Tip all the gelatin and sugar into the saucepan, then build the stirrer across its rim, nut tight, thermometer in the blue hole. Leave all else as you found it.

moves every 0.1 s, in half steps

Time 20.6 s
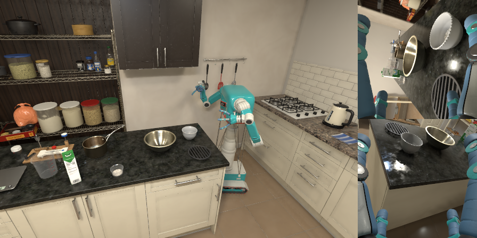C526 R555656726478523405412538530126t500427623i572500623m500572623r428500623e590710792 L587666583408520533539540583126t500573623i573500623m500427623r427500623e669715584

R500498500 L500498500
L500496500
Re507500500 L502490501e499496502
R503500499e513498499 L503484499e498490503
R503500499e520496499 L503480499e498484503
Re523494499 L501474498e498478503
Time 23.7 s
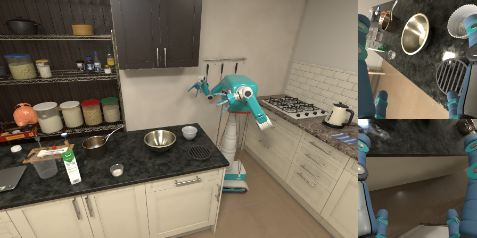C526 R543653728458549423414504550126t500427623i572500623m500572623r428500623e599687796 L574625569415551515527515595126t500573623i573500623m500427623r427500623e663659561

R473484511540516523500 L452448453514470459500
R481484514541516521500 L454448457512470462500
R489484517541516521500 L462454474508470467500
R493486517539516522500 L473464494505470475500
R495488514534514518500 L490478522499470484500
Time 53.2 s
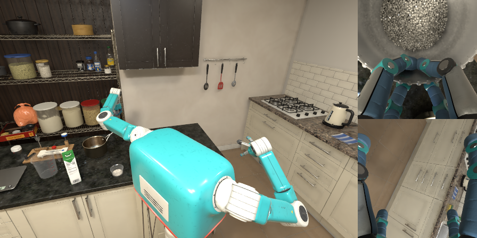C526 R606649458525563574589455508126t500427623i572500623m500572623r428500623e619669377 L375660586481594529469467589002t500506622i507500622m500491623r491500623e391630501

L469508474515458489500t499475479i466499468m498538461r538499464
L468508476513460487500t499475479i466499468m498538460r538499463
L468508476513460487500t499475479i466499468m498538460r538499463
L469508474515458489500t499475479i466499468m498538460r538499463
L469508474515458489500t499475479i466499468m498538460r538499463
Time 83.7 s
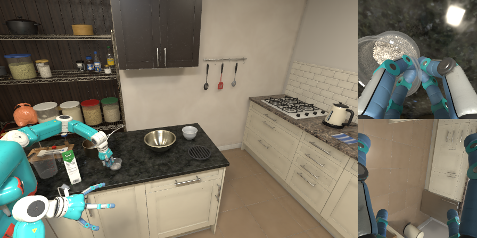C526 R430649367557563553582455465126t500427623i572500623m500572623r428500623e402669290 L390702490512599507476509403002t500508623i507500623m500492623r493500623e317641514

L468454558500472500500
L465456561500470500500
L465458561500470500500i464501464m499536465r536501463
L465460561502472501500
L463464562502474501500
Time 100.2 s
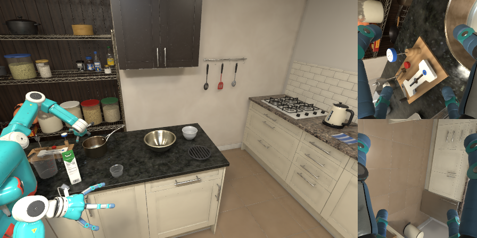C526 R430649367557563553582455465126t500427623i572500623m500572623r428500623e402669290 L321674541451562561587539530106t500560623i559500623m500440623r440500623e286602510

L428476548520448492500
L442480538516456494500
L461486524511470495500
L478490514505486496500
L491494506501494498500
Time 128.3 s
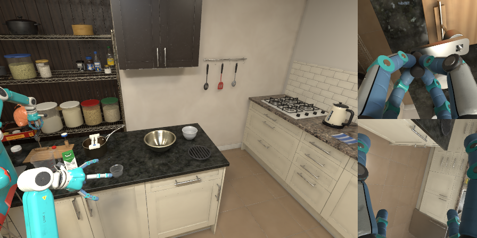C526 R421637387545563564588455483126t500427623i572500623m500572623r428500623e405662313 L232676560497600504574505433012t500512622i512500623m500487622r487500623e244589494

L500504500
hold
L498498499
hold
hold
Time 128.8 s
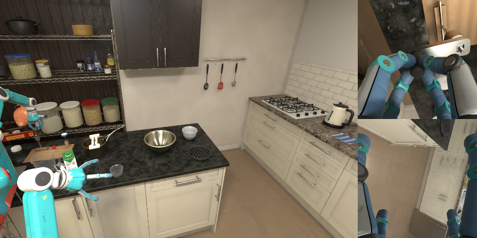C526 R421637387545563564588455483126t500427623i572500623m500572623r428500623e405662313 L232676560497600503574504433012t500512622i512500623m500487622r487500623e244589495

Lt500489494i481500488m499518490r520500488
Lt500496498i493500497m500506497r507500497
Lt500501500i501500500m500499500r499500500
Lt500502500i502500500m500498500r498500500
L500496500t500503500i503500500m500497500r497500500
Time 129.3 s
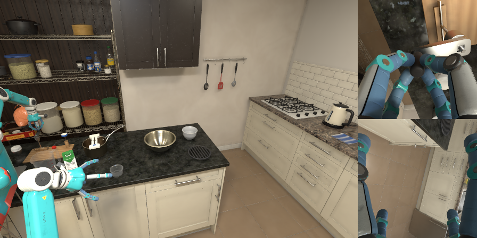C526 R421637387545563564588455483126t500427623i572500623m500572623r428500623e405662313 L232676560497600503574504433016t500514623i514500623m500485623r485500623e244589495

L500490500t500504500i504500500m500496500r496500500
L498478499t500512500i513500500m500488500r488500500
L499468497500498500500t500515501i516500500m500484500r485500500
L503464495500494500500t500512500i513500500m500488500r488500500
L509464494497486501500t500507500
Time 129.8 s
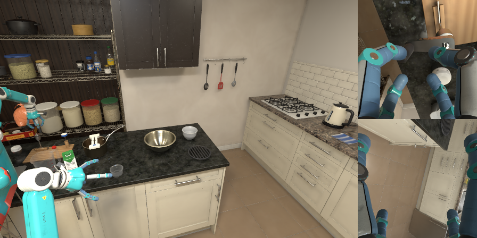C526 R421637387545562564588455483126t500427623i572500623m500572623r428500623e405662313 L232671560497600504575505435045t500529623i528500623m500471623r472500623e243586493

L517476490494468501500
L525490488493450500500
L535506485490432500500
L541518479490420500500
L541528479492414502500
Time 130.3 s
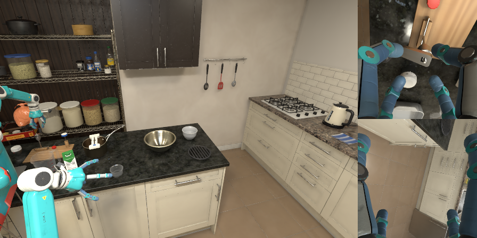C526 R421637387545562564588455483126t500427623i572500623m500572623r428500623e405662313 L239669556497600496596501473050t500531623i531500623m500469623r469500623e244585493

L540538484494412501500
L538554490499412502500
L534568492502414504500
L532578495505416503500
L528578498507418505500
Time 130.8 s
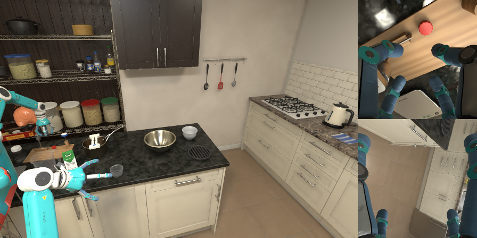C526 R421637387545563564588455483126t500427623i572500623m500572623r428500623e405662313 L251687553502600494581502559050t500531623i531500623m500468623r469500623e247592497

L526568498508428506500
L521556497507442505500
L513534499504462501500
L507516500503480499500
L503504499502492501500
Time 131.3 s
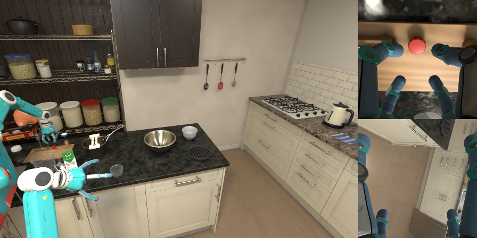C526 R421637387545563564588455483126t500427623i572500623m500572623r428500623e405662313 L256700553501600500546500589050t500531623i531500623m500468623r469500623e248598500

hold
hold
hold
L498502499t500495500i495500500m500505500r505500500
L497506498
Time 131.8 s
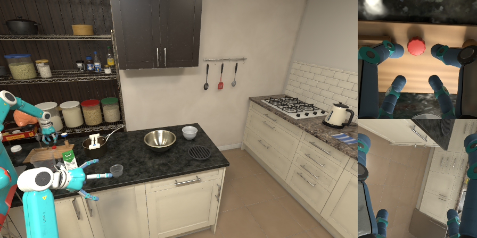C526 R421637387545562564588455483126t500427623i572500623m500572623r428500623e405662313 L256701553500600500545500589046t500529623i529500623m500470623r471500623e248598500

L496516499t500499500i498500500m500501500r502500500
L497526501t500495498i491500497m500508497r509500497
L498532499t500499500i499500500m500501500r501500500
L498532499t500495499i493500498m500507498r507500498
L498530499t500493498i490500496m500510497r510500496
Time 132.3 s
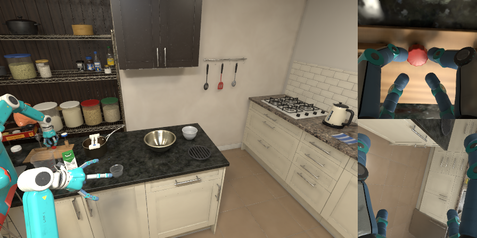C526 R421637387545563564588455483126t500427623i572500623m500572623r428500623e405662313 L256709553500600500545500589034t500524622i523500622m500477622r477500622e249604501

L498526499t500501501i502500501m500498501r497500501
L498520499i506500502m500495502r494500502
L500516500
L500510500
hold
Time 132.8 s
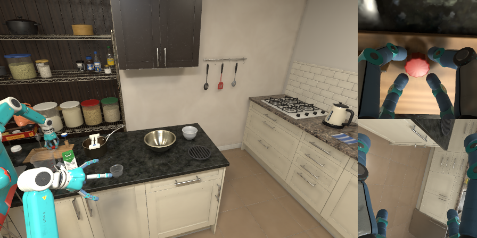C526 R421637387545563564588455483126t500427623i572500623m500572623r428500623e405662313 L256714553500600500545500589039t500526623i526500623m500474623r474500623e250609503

L498500499
hold
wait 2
Lt500495500i495500500m500505500r505500500
hold
Lt500494500i495500500r505500500
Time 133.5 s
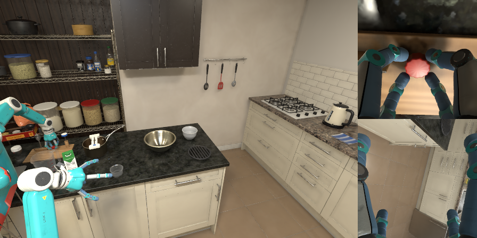C526 R421637387545563564588455483126t500427623i572500623m500572623r428500623e405662313 L256714553500600500545500589031t500522623i523500623m500477623r477500623e250609503

Lt500495500i495500500m500505500r505500500
Lt500495500i495500500m500505500r505500500
Lt500494500i495500500m500505500r505500500
Lt500498499i498500499m500502499r502500499
Lt500493496i490500495m500511495r510500495
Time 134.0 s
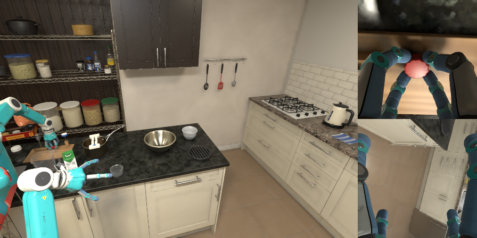C526 R421637387545562564588455483126t500427623i572500623m500572623r428500623e405662313 L256714553500600500545500589026t500518624i520500624m500479624r481500624e250609503

Lt500487493i481500490m500519490r518500490
Lt500483491i477500487m500524487r523500487
L500496500r522500488
L500494500
L499486502m500522488r521500489
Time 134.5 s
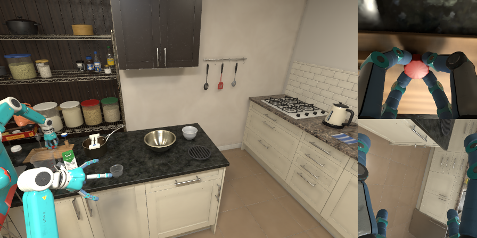C526 R421637387545563564588455483126t500427623i572500623m500572623r428500623e405662313 L256714553500600500545500589023t500517623i518500623m500481623r482500622e250609503

L499474502500498500500
L499458504502486501500
L500440510501468503500
L501424516499446502500
L500412524499424502500
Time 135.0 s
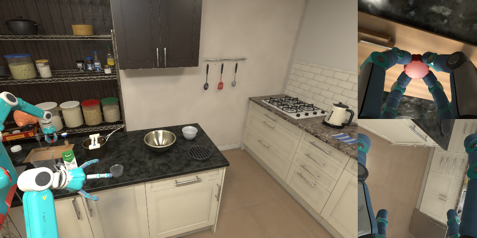C526 R421637387545563564588455483126t500427623i572500623m500572623r428500623e405662313 L256699556499600500515500599023t500517623i518500623m500481623r482500622e249600501

L500404529499412504500
L499400530499404504500
L500398532499402504500
L499400530499402504500
L493414524499400504500
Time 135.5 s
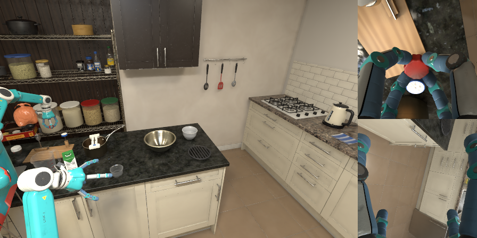C526 R421637387545563564588455483126t500427623i572500623m500572623r428500623e405662313 L256671564497600498430499572023t500517623i518500623m500481623r482500622e248593498

L487434513499400502500
L475460497501402503500
L464486482499402504500
L457506471498402503500
L455516467498400503500e484482481
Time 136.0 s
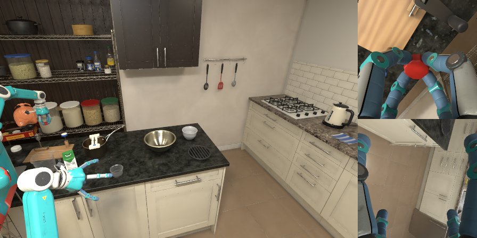C526 R421637387545563564588455483126t500427623i572500623m500572623r428500623e405662313 L247666561498600495401497486023t500517623i518500623m500481623r482500622e247588496

L453520466498402503500
L454518464501404503500
L455516467499410504500
L463514472498424503500
L475510480499446502500
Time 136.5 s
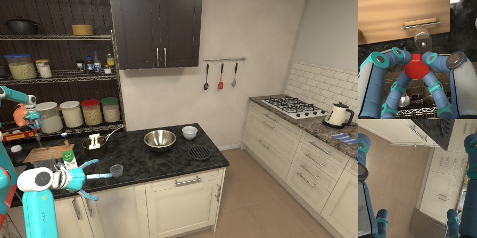C526 R421637387545562564588455483126t500427623i572500623m500572623r428500623e405662313 L236671552501600494443495418023t500517623i518500623m500481623r482500622e244584492

L485504490499468502500
L493500495500486500500
L497498498500496500500
hold
hold
hold
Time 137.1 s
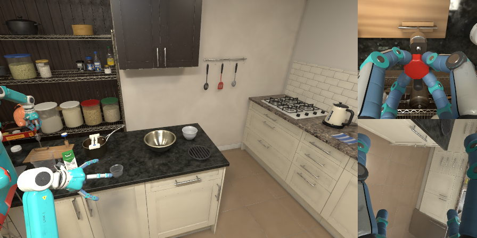C526 R421637387545563564588455483126t500427623i572500623m500572623r428500623e405662313 L235672551501600494451495413023t500517623i518500623m500481623r482500622e244583492

L499502497
L499506497
L498514496
L498520496499500502500
L498522496
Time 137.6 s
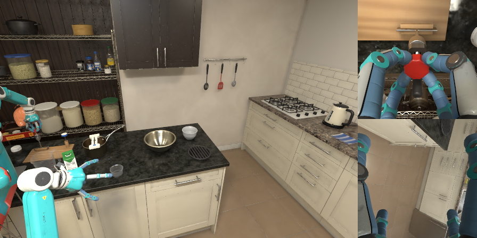C526 R421637387545563564588455483126t500427623i572500623m500572623r428500623e405662313 L235676551500600493451494413023t500517623i518500623m500481623r482500622e244585492

L497520498
L497512498500502500500
L498504499
L498500499
hold
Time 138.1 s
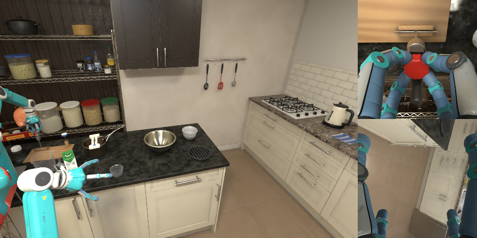C526 R421637387545562564588455483126t500427623i572500623m500572623r428500623e405662313 L234678550500600493451494413023t500517623i518500623m500481623r482500622e244586493

hold
hold
L498500499498520499500
L500502500501556496500
L500502500500582493500
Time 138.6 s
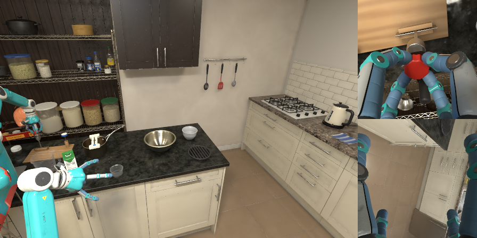C526 R421637387545562564588455483126t500427623i572500623m500572623r428500623e405662313 L234678550500600493429495430023t500517623i518500622m500481623r482500622e244586493

L499502497500590493500
L498502499500592493500
L498502499500592493500i479499488r520499489
L498504499500592493500
L498504499500590493500i479499489m501523487r520499489
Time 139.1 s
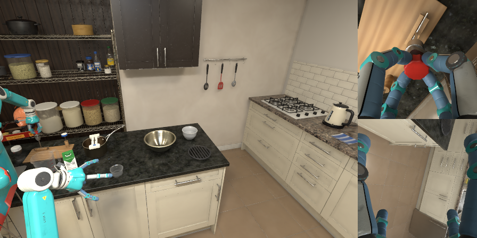C526 R421637387545562564588455483126t500427623i572500623m500572623r428500623e405662313 L234678550500600493400501509022t500517623i518500622m500481623r482500622e244586493

L498504499500590493500
L498504499500592493500
L498506499500592493500i479499489m501522488r520499489
L498506499500592493500
L499506497500592493500
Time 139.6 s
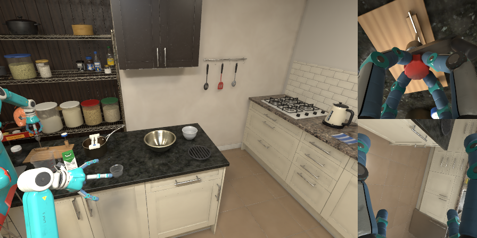C526 R421637387545562564588455483126t500427623i572500623m500572623r428500623e405662313 L234678550500600493442505581022t500517623i518500622m500481622r482500622e243587493

L498506499500592493500
L498506499500592493500
L498506499500590493500
L498504499500590493500
L498504499500592493500
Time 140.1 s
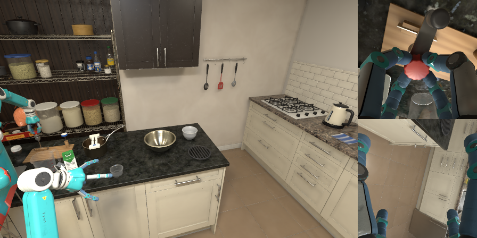C526 R421637387545562564588455483126t500427623i572500623m500572623r428500623e405662313 L234678550500600493524506597022t500517623i518500622m500481622r482500622e243587493

L498506499500592493500
L498504499500592493500
L497504498500592493500
L497504498500590493500
L498502499500590493500
